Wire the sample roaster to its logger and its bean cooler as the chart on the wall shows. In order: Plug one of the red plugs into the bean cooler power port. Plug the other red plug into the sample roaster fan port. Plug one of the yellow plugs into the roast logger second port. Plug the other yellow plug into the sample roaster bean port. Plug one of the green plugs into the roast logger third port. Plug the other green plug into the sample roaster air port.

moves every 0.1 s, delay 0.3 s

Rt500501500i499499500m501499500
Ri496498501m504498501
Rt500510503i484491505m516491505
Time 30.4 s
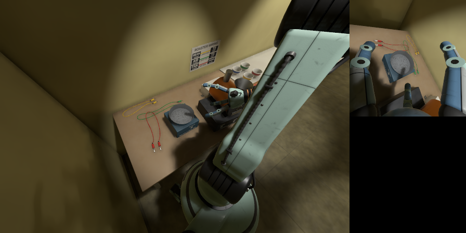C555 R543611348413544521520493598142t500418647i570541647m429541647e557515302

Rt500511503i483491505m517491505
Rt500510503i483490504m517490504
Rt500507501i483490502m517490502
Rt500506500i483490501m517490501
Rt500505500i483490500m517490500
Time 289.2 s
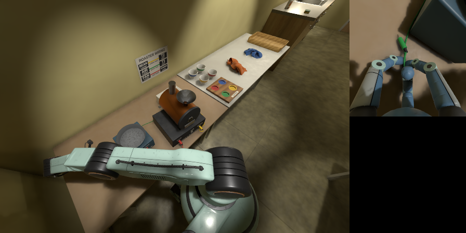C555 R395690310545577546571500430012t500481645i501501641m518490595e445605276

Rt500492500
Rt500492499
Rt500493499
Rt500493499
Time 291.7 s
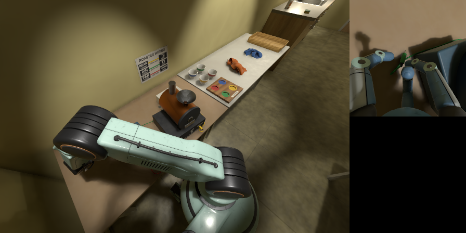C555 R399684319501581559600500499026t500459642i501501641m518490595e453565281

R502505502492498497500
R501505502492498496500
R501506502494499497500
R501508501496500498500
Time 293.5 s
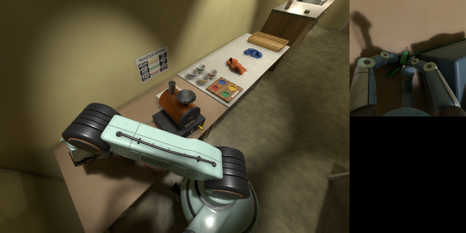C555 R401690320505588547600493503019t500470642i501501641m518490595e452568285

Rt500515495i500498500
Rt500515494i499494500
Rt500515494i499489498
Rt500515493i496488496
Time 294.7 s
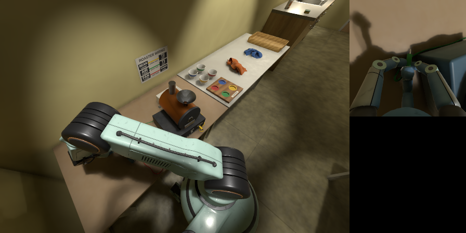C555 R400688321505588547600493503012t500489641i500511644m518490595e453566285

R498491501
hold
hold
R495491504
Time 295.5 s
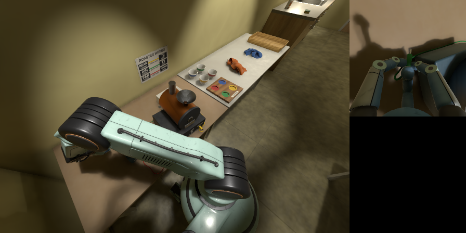C555 R397679323505588547600493503012t500489641i500511644m518490595e455562286

R498479530505478505500
R506478530504480504500
R515476531503484503500
R523476532502485503500
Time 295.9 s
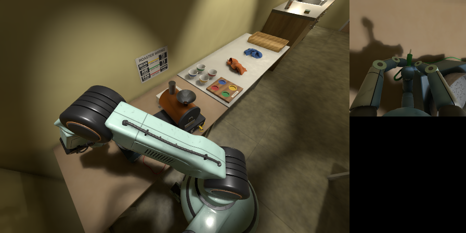C555 R394670333489585552597498524012t500490641i500511644m518490595e461553291

R530476531502484502500
R534475530501484502500
R534475529500487502500
R536474528498492502500
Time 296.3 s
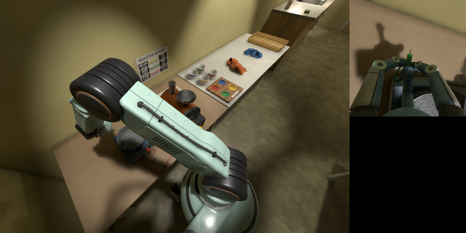C555 R401659347472582550588500548012t500490641i500511644m518490595e474540298

R536473527497497504500
R535470527495498506500
R536469526493497506500
R537469526494498504500
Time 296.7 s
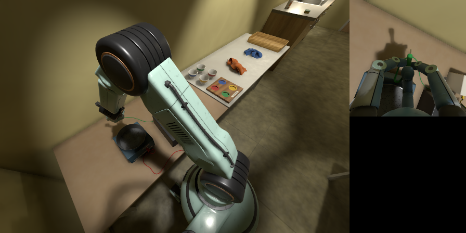C555 R416648359461581544578504562012t500490641i500511644m518490595e490529303

R538470525495499502500
R538469524496501501500
R538467525499504501500
R537466524500504500500
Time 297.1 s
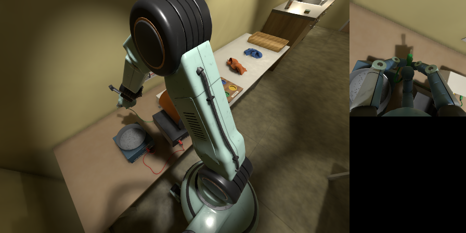C555 R434632372453581535575516564012t500490641i500511644m518490595e505521304

R536466523499504499500
R537465524499504498500
R537465524500504497500
R537466523500504496500
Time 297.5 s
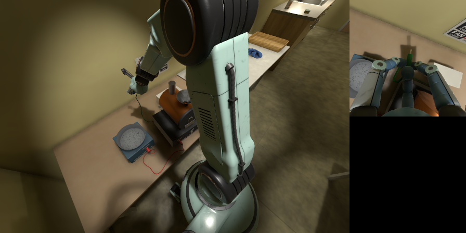C555 R449619381454581536578517560012t500490641i500511644m518490595e515515299

R536466524501505496500
R537467525502507497500
R538469526504508498500
R539471527505508499500
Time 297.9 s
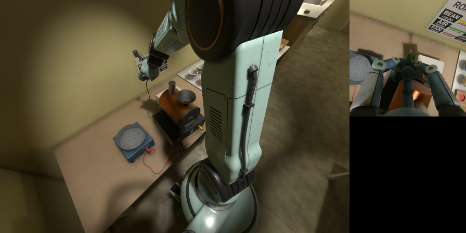C555 R468602393461583539583514554012t500490641i499511644m518490595e522512296

R540471527505509498500
R539473527504509498500
R539474528504509498500
R540474528504509498500
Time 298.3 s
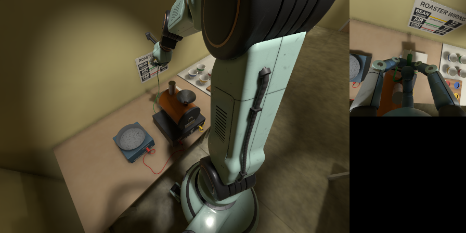C555 R483590403467582547588510546012t500490641i499511644m518490595e526511294

R541473528504509497500
R541474527504509497500
R541476527504508498500
R543478527504508498500
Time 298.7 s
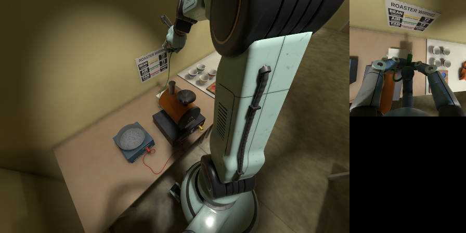C555 R502578415476580555594505534012t500490641i499511644m518490595e528512297

R545480526503508498500
R546481526501507499500
R548483525500506500500
R548485525500505500500
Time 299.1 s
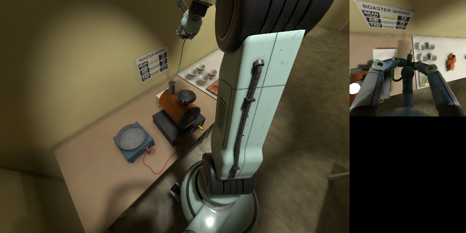C555 R521567427485577562598501522012t500490641i499511644m518490595e531514303

R548485524500504500500
R545486522500504500500
R539488520501503500500
R529492515502502499500
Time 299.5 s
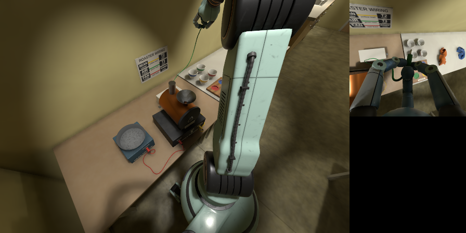C555 R542559438491578562599501514012t500490641i499511644m518490595e538520315

R520495509502502499500
R509497504
hold
hold
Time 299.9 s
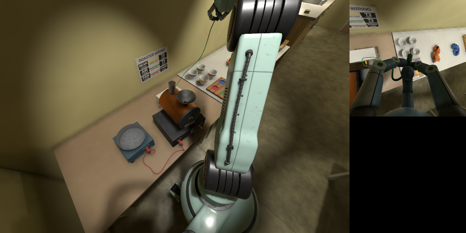C555 R558555446494577563600500510012t500490641i499511644m518490595e544526323

hold
hold
hold
hold
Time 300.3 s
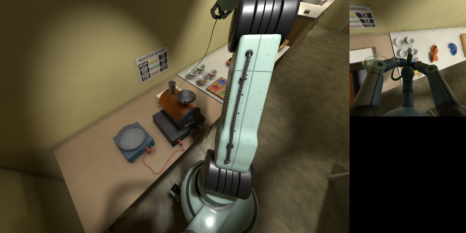C555 R559554446494577564600500509012t500490641i499511644m518490595e544526324

hold
hold
hold
hold
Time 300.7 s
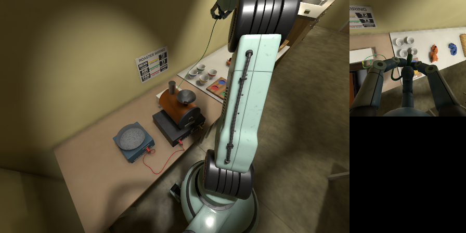C555 R559554446494577564600500509012t500490641i499511644m518490595e544526324

hold
hold
hold
hold
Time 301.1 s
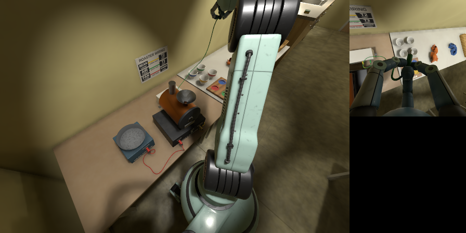C555 R559554446494577564600500509012t500490641i499511644m518490595e544526324

hold
R505506494
R510514487
R516521479501499500500
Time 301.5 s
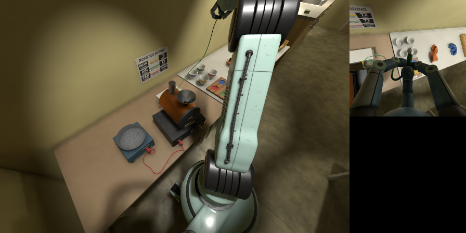C555 R559554446494577564600500509012t500490641i499511644m518490595e544526324

R519527473
R521531471501499500500
R522533470500498500500
R522533470500498500500
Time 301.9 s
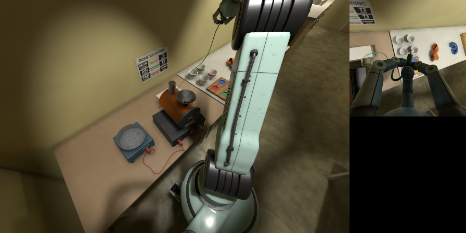C555 R564562440493576565599500510012t500490641i499511644m518490595e544520315

R521534471
R521536471500499500500
R520536472500498500500
R518536474500498500500
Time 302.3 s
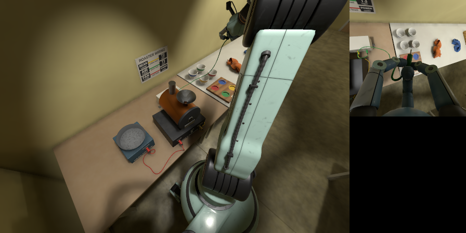C555 R573576427492575565599500513012t500490641i499511644m518490595e545515306

R517537474500497500500
R518539474500497500500
R518538475500497500500
R516539476
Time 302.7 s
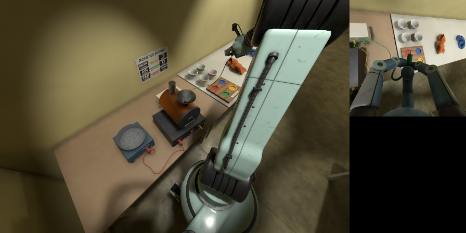C555 R583595413489575566599500516012t500490641i499511644m518490595e547514304

R514538478500498500500
R513537481500497500500
R512536484500497500500
R510536487501496500500
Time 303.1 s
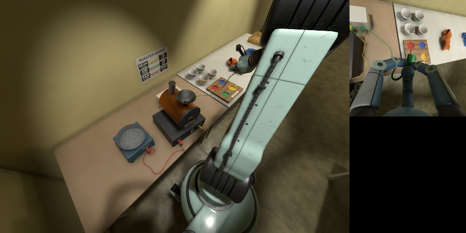C555 R590612403487574566598500520012t500490641i499511644m518490595e553516306

R508535488501496500500
R507528491
R505520493500499500500
R502510496500499500500
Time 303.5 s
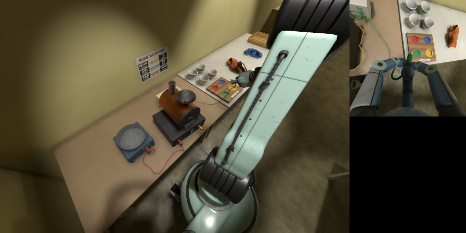C555 R594626397483573566597500525012t500490641i499511644m518490595e561521312

hold
hold
hold
hold
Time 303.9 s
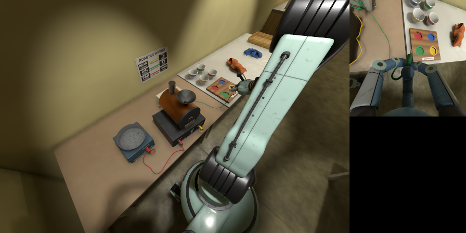C555 R596633395482573566596500527012t500490641i499511644m518490595e564523314

B499503500
B498508500
B497514500
B496520499
B494525499
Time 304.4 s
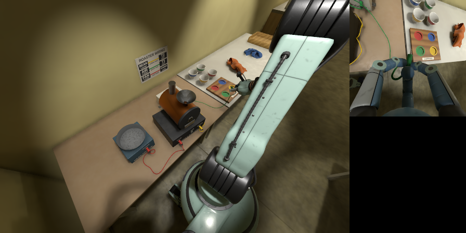C555 R596633394482573566596500527012t500490641i499511644m518490595e564523313

B493529500
B493532500
B493533499
B492534499
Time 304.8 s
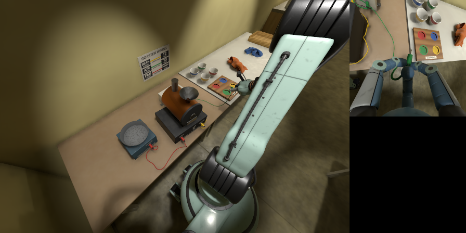C555 R596633394482573566596500527012t500490641i499511644m518490595e563523312

B492535499
R501500500 B492534500
B493532500
B494529499
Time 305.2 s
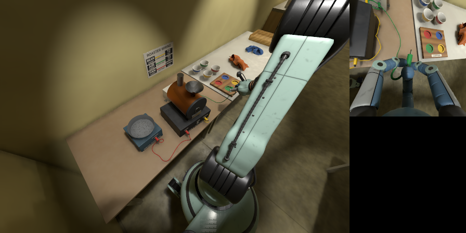C555 R596633394482573566596500527012t500490641i499511644m518490595e563523312

B495525499
B495520500
B496514500
B498509500
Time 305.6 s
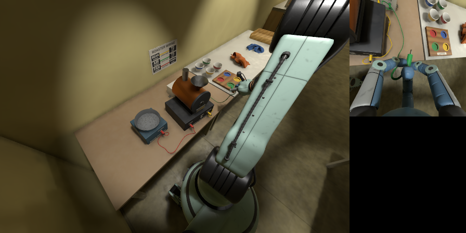C555 R596633395482573566596500527012t500490641i499511644m518490595e564523313

hold
hold
hold
hold
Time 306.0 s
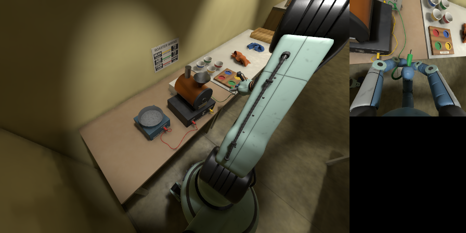C555 R596633395482573566596500526012t500490641i499511644m518490595e564523314

hold
hold
hold
hold
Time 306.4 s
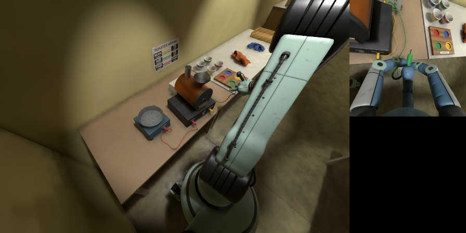C555 R596633395482573566596500527012t500490641i499511644m518490595e564523314

R500508495500499500500
R500518489
R500528484500497500500
R499534480501495500500
